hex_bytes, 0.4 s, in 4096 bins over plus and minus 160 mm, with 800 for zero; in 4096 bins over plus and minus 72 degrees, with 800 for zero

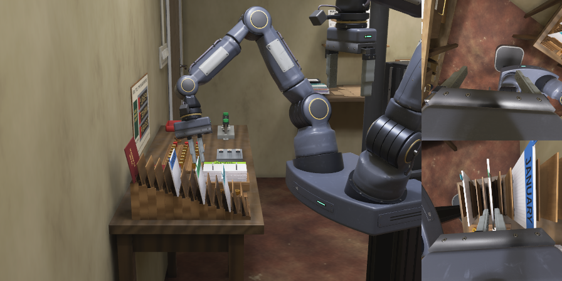R -43 461 1545, 16 92 -35, -98 18 3, 13. L 289 175 1115, 0 100 0, -37 0 93, 110. Base. Camera 619, 0 25 97, 100 1 0

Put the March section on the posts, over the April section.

80380181B800800800FFF800800800800800800000800800800
